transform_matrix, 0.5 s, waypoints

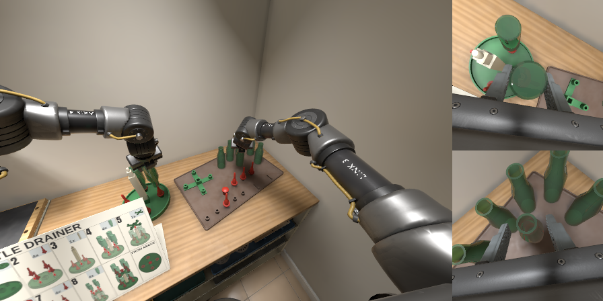R 800 -201 157, 65 -14 -74, -21 -98 0, 56. L 639 247 237, 42 28 -87, 54 -84 -1, 49. Base. Head -9 40. Camera 134 -12 710, 75 -12 -65, -15 -99 0
right matrix: 0.726 -0.214 0.653 0.800 -0.158 -0.977 -0.144 -0.201 0.669 0.001 -0.743 0.157; gripper: 0.056
left matrix: 0.728 0.544 0.416 0.639 0.470 -0.839 0.276 0.247 0.499 -0.006 -0.867 0.237; gripper: 0.049
base: 0.000 0.000 0.000
head: -0.152 0.702

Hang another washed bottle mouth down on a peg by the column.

right matrix: 0.725 -0.215 0.655 0.809 -0.159 -0.977 -0.145 -0.203 0.670 0.001 -0.742 0.146
left matrix: 0.728 0.544 0.417 0.639 0.469 -0.839 0.276 0.247 0.500 -0.006 -0.866 0.182; gripper: 0.039
